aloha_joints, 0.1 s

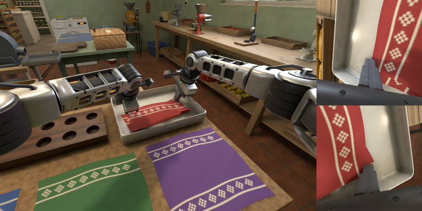R joints 86 26 -89 47 89 -64 -79, 674 -219 801, 36 17 -92, 92 13 38, 0. L joints 88 -2 -97 50 64 -70 -21, 642 0 800, 50 9 -86, -85 -16 -51, 0. Torso joints 273. Base. Head -12 35. Camera 125 -18 1164, 80 -17 -57, -21 -98 0
[1.530, -0.032, -1.691, 0.872, 1.121, -1.230, -0.361, 0.00, 1.498, 0.459, -1.548, 0.821, 1.562, -1.119, -1.383, 0.00, 0.273, 0.000, 0.000, 0.000, -0.209, 0.610]

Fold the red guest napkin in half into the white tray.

[1.524, -0.012, -1.695, 0.908, 1.119, -1.238, -0.345, 0.02, 1.495, 0.438, -1.546, 0.794, 1.563, -1.120, -1.390, 0.02, 0.273, 0.000, 0.000, 0.000, -0.206, 0.610]
